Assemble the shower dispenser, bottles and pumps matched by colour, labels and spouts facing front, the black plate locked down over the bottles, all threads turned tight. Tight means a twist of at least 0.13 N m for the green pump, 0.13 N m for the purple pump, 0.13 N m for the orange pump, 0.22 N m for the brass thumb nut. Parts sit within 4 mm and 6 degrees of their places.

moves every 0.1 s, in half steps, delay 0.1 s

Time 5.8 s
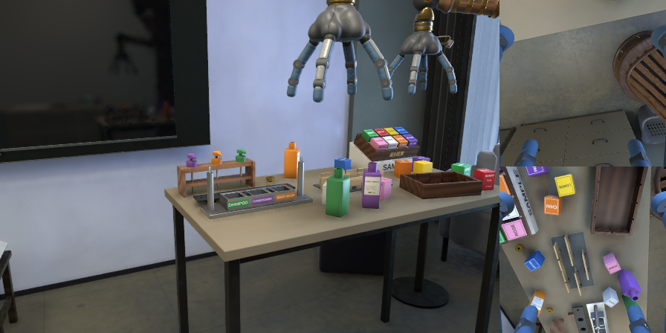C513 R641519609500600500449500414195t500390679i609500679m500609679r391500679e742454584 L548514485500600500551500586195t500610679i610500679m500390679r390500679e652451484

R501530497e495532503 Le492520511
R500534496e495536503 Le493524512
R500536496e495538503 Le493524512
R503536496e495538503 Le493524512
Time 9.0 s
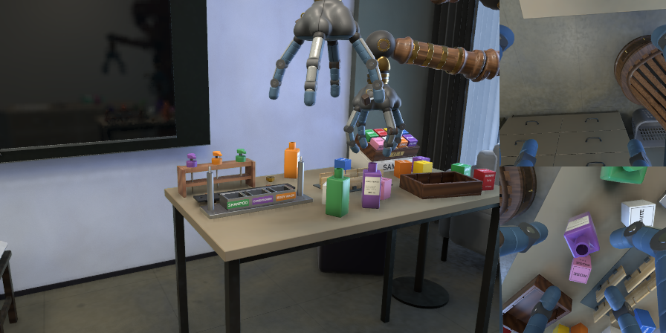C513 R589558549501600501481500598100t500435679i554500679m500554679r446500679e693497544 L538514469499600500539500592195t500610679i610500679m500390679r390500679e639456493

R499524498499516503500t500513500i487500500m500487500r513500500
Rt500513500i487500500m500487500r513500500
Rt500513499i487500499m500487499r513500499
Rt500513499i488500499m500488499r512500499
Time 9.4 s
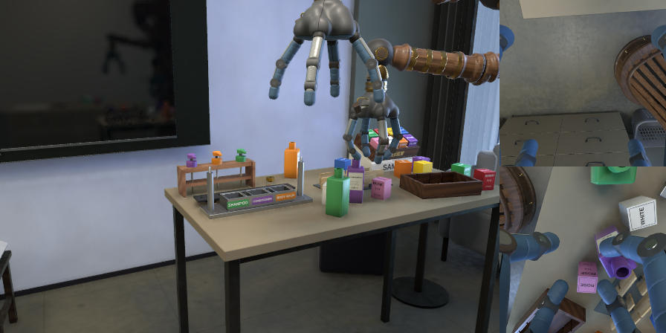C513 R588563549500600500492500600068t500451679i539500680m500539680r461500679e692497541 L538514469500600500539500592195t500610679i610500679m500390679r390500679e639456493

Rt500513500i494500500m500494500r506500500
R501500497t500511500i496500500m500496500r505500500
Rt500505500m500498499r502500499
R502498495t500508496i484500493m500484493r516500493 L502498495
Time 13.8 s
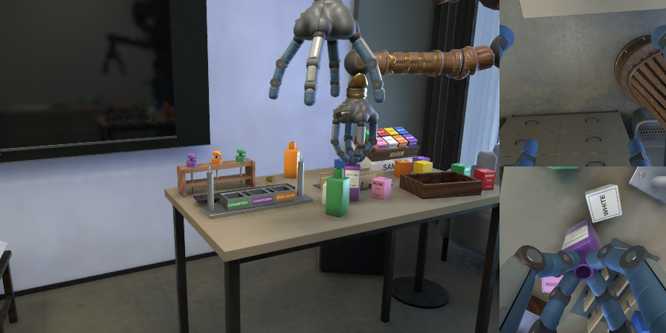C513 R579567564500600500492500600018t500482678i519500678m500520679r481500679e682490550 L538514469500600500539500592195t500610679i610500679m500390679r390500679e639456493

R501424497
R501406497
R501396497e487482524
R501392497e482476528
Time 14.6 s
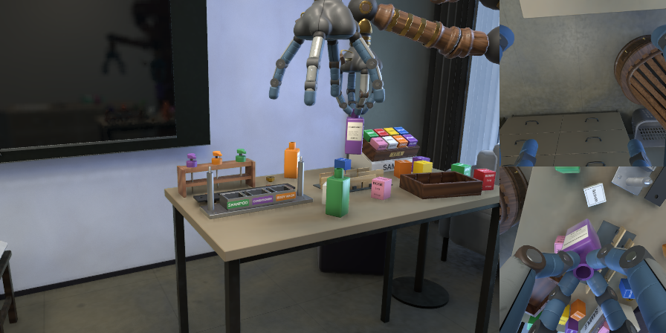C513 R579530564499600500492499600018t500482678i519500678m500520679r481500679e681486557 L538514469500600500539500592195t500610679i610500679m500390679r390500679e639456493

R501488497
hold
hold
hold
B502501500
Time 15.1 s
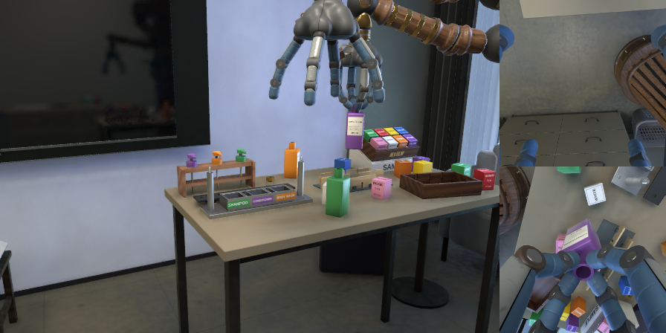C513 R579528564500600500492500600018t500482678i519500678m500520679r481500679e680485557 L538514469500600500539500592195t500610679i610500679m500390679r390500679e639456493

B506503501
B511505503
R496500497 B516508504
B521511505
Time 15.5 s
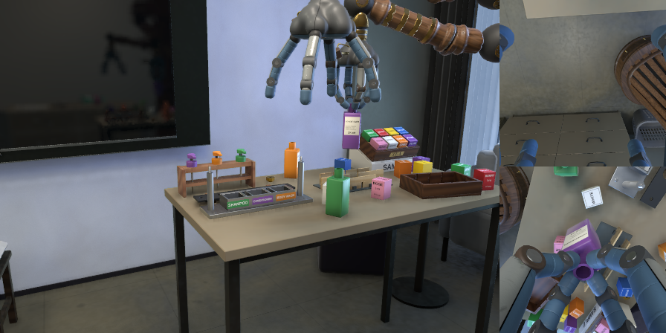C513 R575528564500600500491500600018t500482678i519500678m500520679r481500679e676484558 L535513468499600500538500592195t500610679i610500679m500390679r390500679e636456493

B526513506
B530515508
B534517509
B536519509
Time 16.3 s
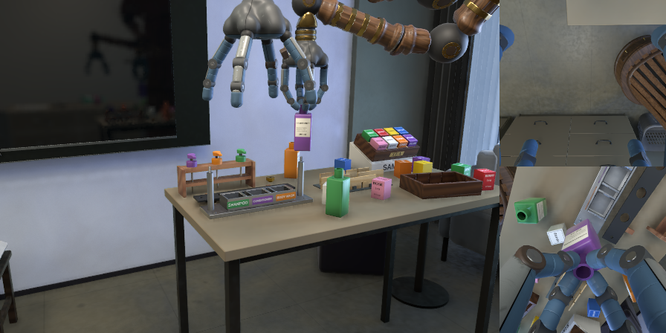C513 R536528558500600500486500599018t500482678i519500678m500520679r481500679e640484557 L501513461499600500534500594195t500610679i610500679m500390679r390500679e603456491

B544522511
B543522511
B542521511
B541520510
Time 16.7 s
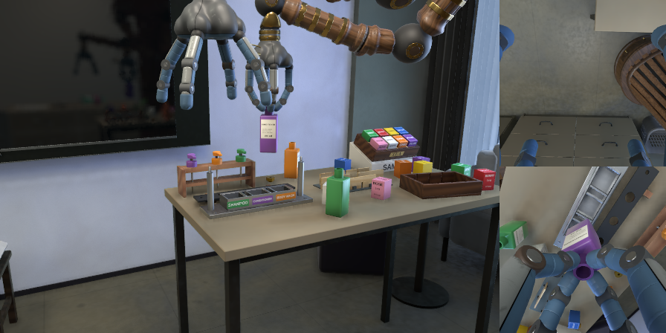C513 R510528553500600500483500599018t500482678i519500678m500520679r481500679e615485556 L478514455500600500531500595195t500610679i610500679m500390679r390500679e580456489

B538519509
B535518509
B532516508
B529514507
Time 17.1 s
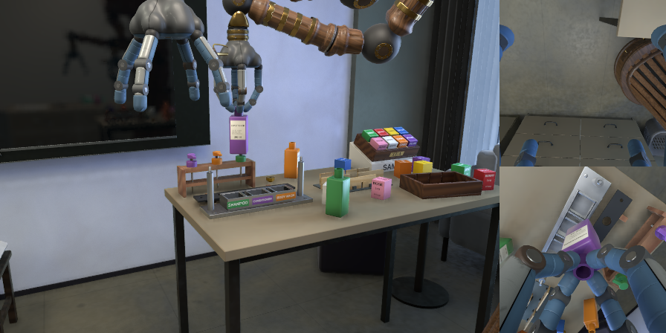C513 R489528548500600500480500598018t500482678i519500678m500520679r481500679e593485554 L460514449500600500528500596195t500610679i610500679m500390679r390500679e560456486

Rm499479489r519499489 B524512506
B519510505
L505498497500500500500 B515507503
B510505502
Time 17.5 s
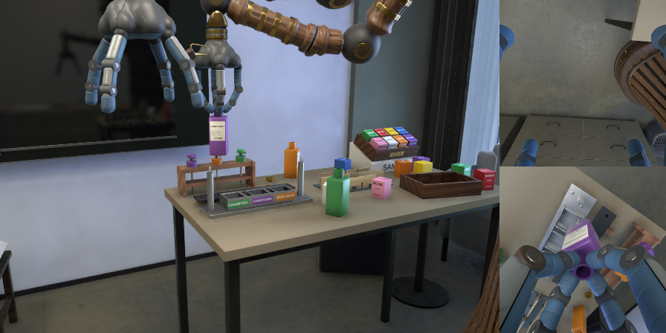C513 R476528545500600500479500598018t500482678i519500678m500520679r481500679e578485552 L449514445500600500526500596195t500610679i610500679m500390679r390500679e547456484

hold
hold
hold
hold
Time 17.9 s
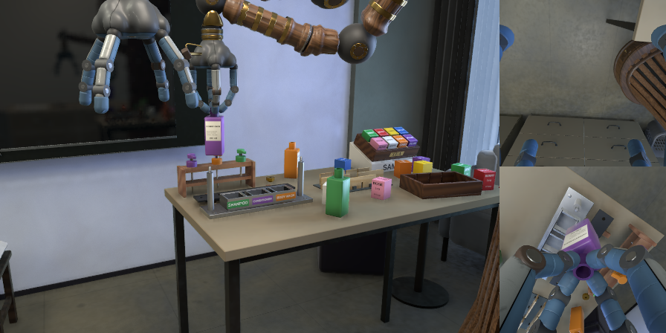C513 R474528545500600500478500598018t500482678i519500678m500520679r481500679e575485552 L447514445500600500526500597195t500610679i610500679m500390679r390500679e544456483

hold
hold
L499500498
hold
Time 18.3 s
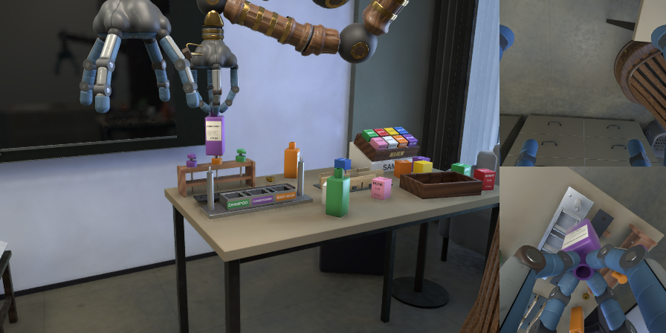C513 R474528545500600500478500598018t500482678i519500678m500520679r481500679e575484552 L447514445500600500526500597195t500610679i610500679m500390679r390500679e544456483

hold
hold
R516496492500492500500
R532496487500482500500
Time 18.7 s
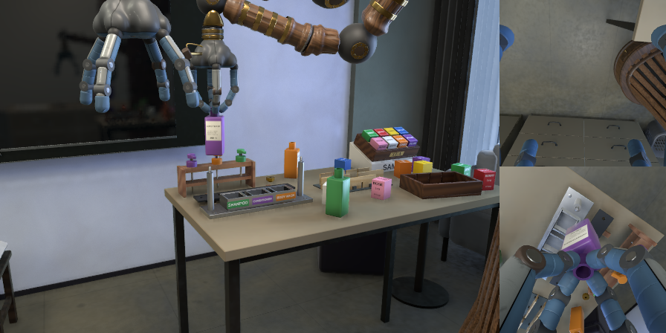C513 R475528544500600500476500597018t500482678i519500678m500520679r481500679e576485552 L447513445500600500526500597195t500610679i610500679m500390679r390500679e544456483

R556496483500470500500
R575494476500458500500
R582494472500454500500e556526502
R578494474502456499500e554510525
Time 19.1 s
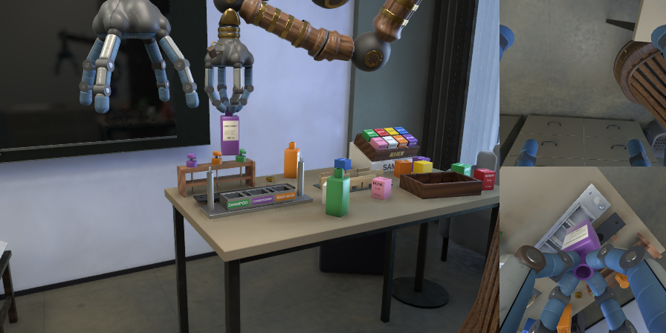C513 R487527541499600500454500589018t500482678i519500678m500520679r481500679e585490551 L447514445500600500526500597195t500610679i610500679m500390679r390500679e544456483

R577504475501452497500e554504534
R578526477498440496500e560510520
R564552481498434496500e560516505
R538572487501440497500e542508505
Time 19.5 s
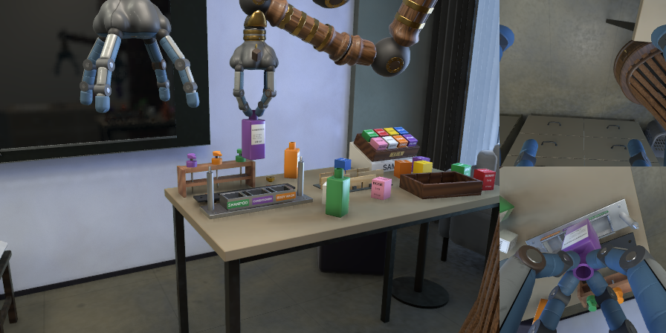C513 R504531536499600500422499563018t500482678i519500678m500520679r481500679e599494554 L447514445500600500526500597195t500610679i610500679m500390679r390500679e544456483

R514574493501452497500
R505554497499468498500
R502530499499482498500
R501510497500492500500
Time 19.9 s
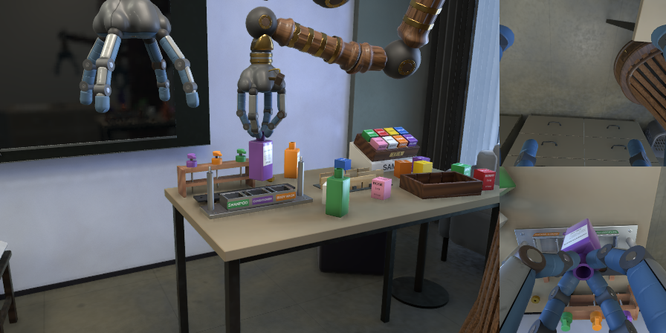C513 R507545535500600500406500534018t500482678i519500678m500520679r481500679e607495555 L447514445500600500526500597195t500610679i610500679m500390679r390500679e544456483

hold
hold
R503498496
R501502502500506500500
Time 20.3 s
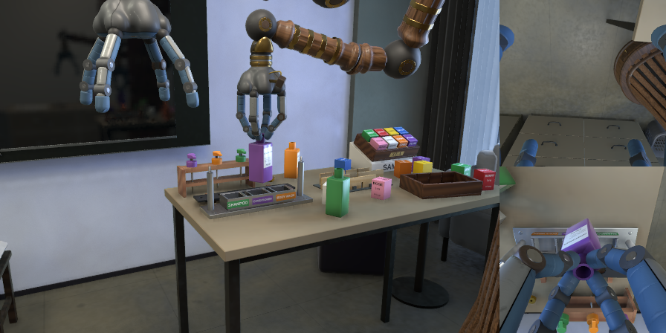C513 R507545535500600500406500533018t500482678i519500678m500520679r481500679e607495555 L447513445500600500526500597195t500610679i610500679m500390679r390500679e544456483

R500506513500516500500
R498512529500530500500
R496522553500550500500
R497530559502558499500e501506488
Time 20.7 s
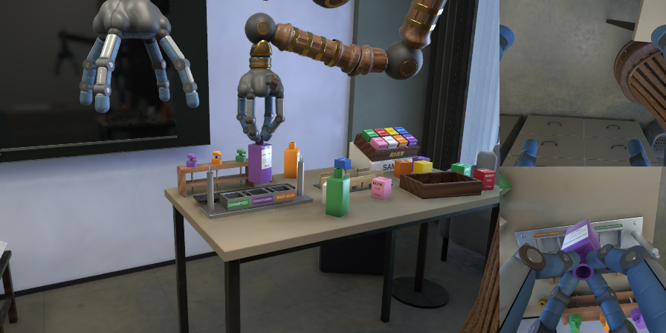C513 R506548540500600500413500549018t500482678i519500678m500520679r481500679e608496553 L447514445500600500526500597195t500610679i610500679m500390679r390500679e544456483

R496530548503548501500e499504494
R497526532503532501500
R500522513501516502500
R503516501501506502500
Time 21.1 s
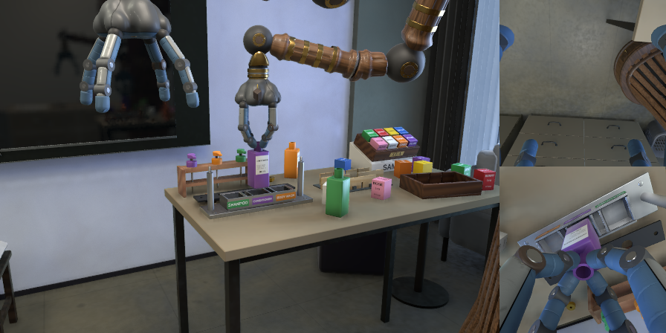C513 R505555550500600500433500574018t500482678i519500678m500520679r481500679e609498550 L447514445500600500526500597195t500610679i610500679m500390679r390500679e544456483

hold
hold
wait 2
R502500499
R501504497
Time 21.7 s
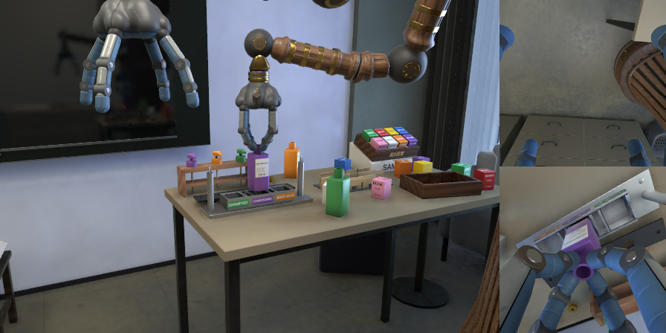C513 R505556550500600500434500575018t500482678i519500678m500520679r481500679e609499549 L447514445500600500526500597195t500610679i610500679m500390679r390500679e544456483

R501508497m500479487
R501510497
R503510496
R503508496
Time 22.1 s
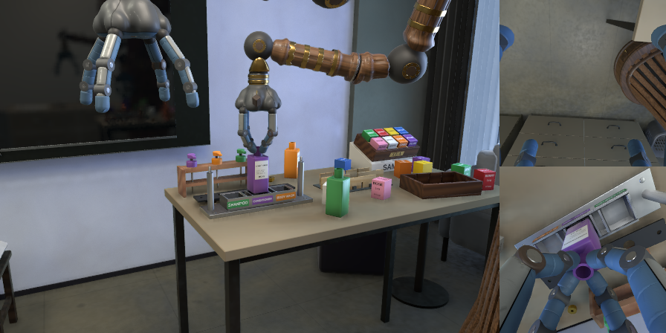C513 R505558550500600500433500575018t500482679i519500678m500520679r481500679e609499549 L447514445500600500526500597195t500610679i610500679m500390679r390500679e544456483

R501508497
R501510497
R503510496
R503508496
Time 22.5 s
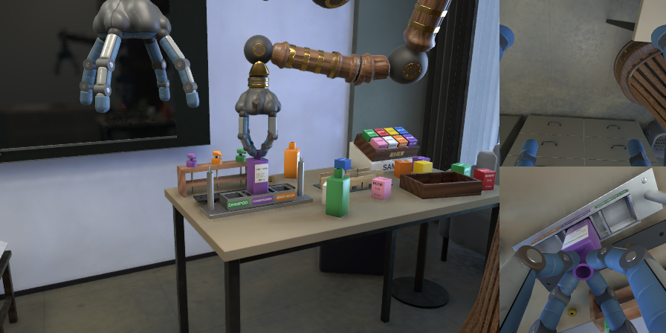C513 R505560550500600500433500575018t500482679i519500678m500520679r481500679e610499548 L447514445500600500526500597195t500610679i610500679m500390679r390500679e544456483

R502508499
R502510499
R501510497
R501508497
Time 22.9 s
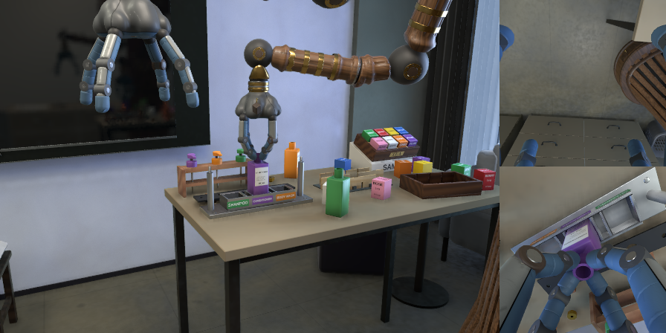C513 R505563550500600500433500575018t500482679i519500678m500520679r481500679e610499547 L447514445500600500526500597195t500610679i610500679m500390679r390500679e544456483

R503508496
R503508496
R501508497
R502508499
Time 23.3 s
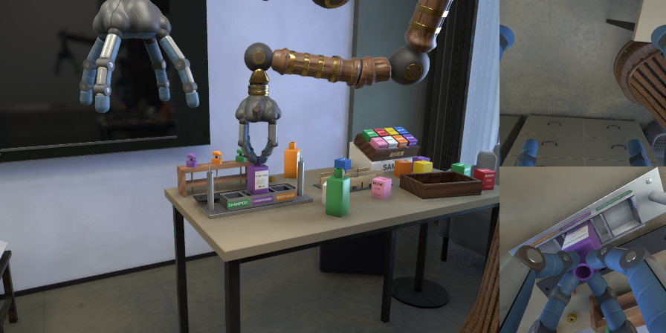C513 R505565550500600500433500575018t500482679i519500678m500520679r481500679e610500547 L447514445500600500526500597195t500610679i610500679m500390679r390500679e544456483

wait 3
Rt500509495i488500493m500487493r513500493
Rt500502499i497500499m500497499r503500499
Rt500499500i501500500m500501500r499500500
Rt500499500i501500500m500501500r499500500
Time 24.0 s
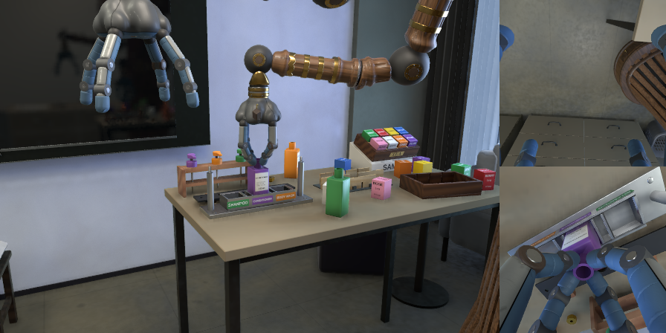C513 R505566550500600500433500575020t500481679i520500679m500521679r480500679e610500546 L447514445500600500526500597195t500610679i610500679m500390679r390500679e544456483

Rt500498499i502500499m500501499r498500499
Rt500498499i502500499m500502499r498500499
Rt500492500i507500500m500507500r493500500
Rm500507500r493500500
hold
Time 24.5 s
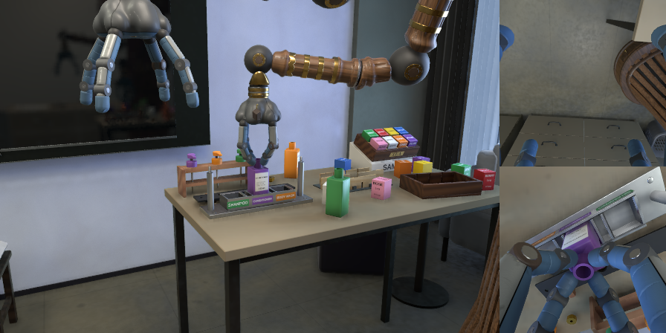C513 R505567550500600500433500575031t500475678i525500678m500525679r475500678e610500546 L447514445500600500526500597195t500610679i610500679m500390679r390500679e544456483

Rm500502500
hold
hold
R501482497e492492515
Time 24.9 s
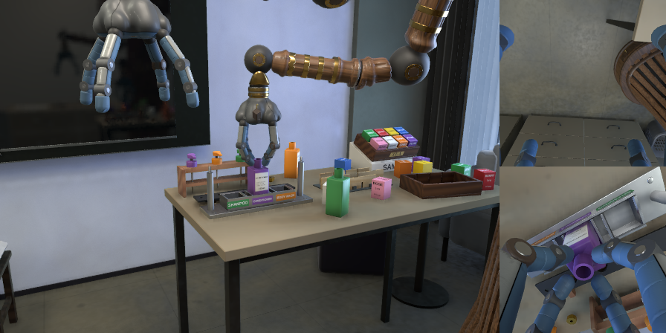C513 R505566550500600500433499575038t500472679i529500679m500529679r472500678e610500546 L447514445500600500526500597195t500610679i610500679m500390679r390500679e544456483

R503462496500504500500e492492517
R513436494500522500500e498498501
R525424488500538500500e505508482
R541448483500536500500
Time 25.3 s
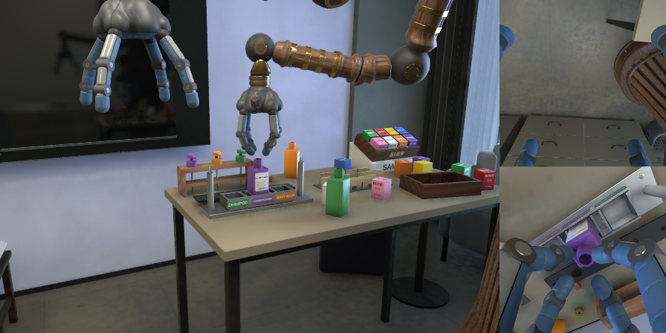C513 R507556550499600500442499582038t500472679i529500679m500529679r472500678e611500547 L447514445500600500526500597195t500610679i610500679m500390679r390500679e544456483

R552482480499530498500
R556496478501526497500
R554500479501524497500
R542500482501520497500
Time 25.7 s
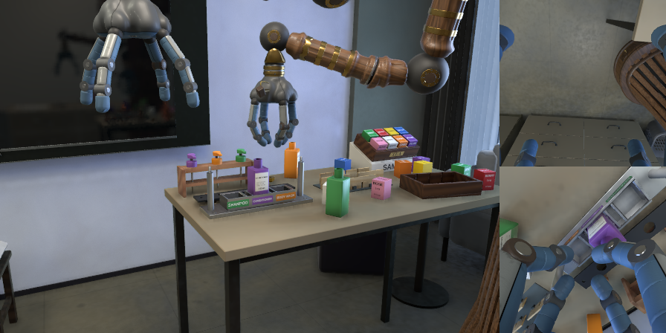C513 R517552546499600500462500592038t500472679i529500679m500529679r472500678e617505533 L447513445500600500526500597195t500610679i610500679m500390679r390500679e544456483

R531500486501516497500e499510408
R527500487502512499500e487506389
R530502484502512499500e483500384
R531500486502512499500e486494409
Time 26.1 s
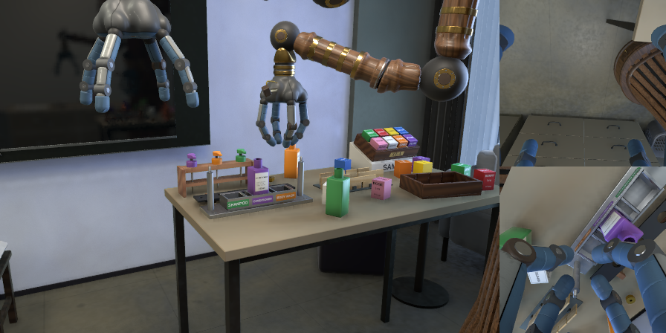C513 R523551544499600500473500596038t500471679i529500679m500529679r471500678e618508508 L447514445500600500526500597195t500610679i610500679m500390679r390500679e544456483

R531500486502512499500e494492435
R530500488501512497500e499492450
R532500487501512497500e499492452
R549500481502522499500
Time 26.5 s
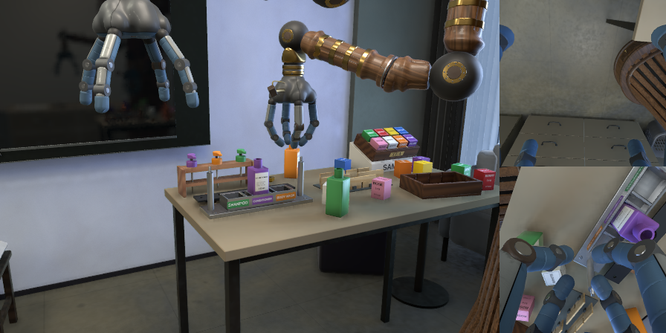C513 R529551542499600500482500598038t500471679i529500679m500529679r471500678e616506489 L447513445500600500526500597195t500610679i610500679m500390679r390500679e544456483

R569500472502532499500
R586500466501540497500
R598500463501544497500
R594512465501548497500e513450388
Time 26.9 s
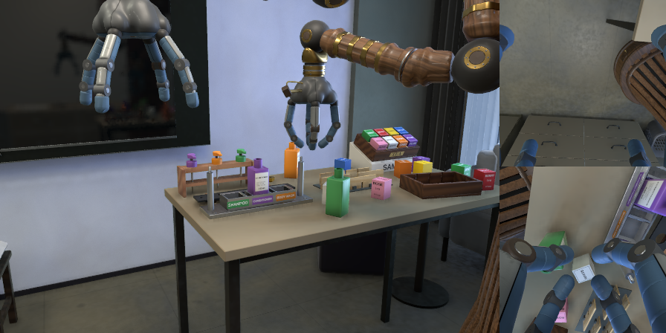C513 R545552536499600500507500600038t500471679i529500679m500529679r471500678e618500467 L447514445500600500526500597195t500610679i610500679m500390679r390500679e544456483

R578536472501552497500e486440394
R551552482501546497500e456442412
R523550492501528497500e454462449
R505534497501512497500e472484482
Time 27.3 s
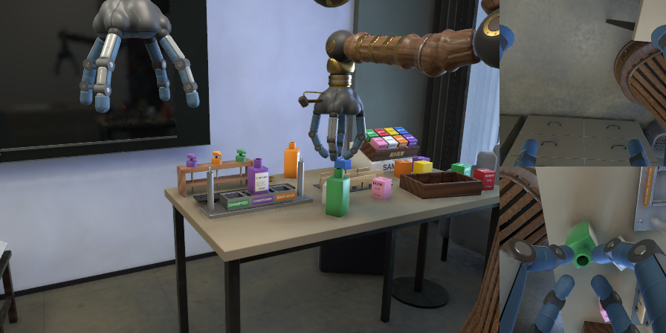C513 R559560531499600500540501592038t500471679i529500679m500529679r471500678e616488444 L447514445500600500526500597195t500610679i610500679m500390679r390500679e544456483

R502516499e490496498
hold
R502498499501500502500
R502498499
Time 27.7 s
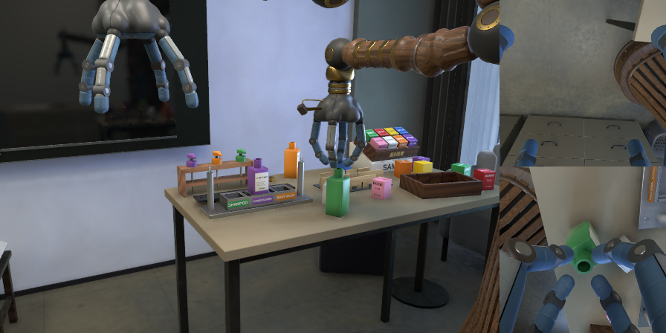C513 R559563531500600500543500590038t500471679i529500679m500529679r471500678e613486442 L447514445500600500526500597195t500610679i610500679m500390679r390500679e544456483

hold
R504502500
R511508504
R514514507
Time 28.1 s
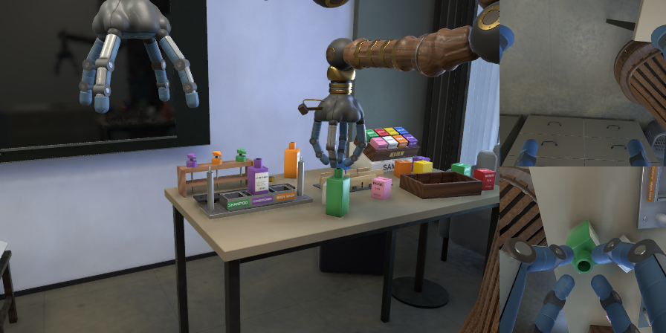C513 R560564531500600500543500590038t500471679i529500679m500529679r471500678e613486442 L447514445500600500526500597195t500610679i610500679m500390679r390500679e544456483

R511520506
R505524502
R503522501
R502516499
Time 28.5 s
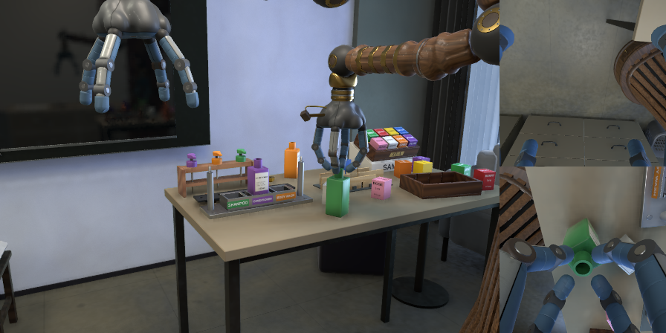C513 R561568532500600500543500590038t500471679i529500679m500529679r471500678e614486442 L447514445500600500526500597195t500610679i610500679m500390679r390500679e544456483

hold
hold
hold
Rt500505500i496500500m500496500r504500500
hold
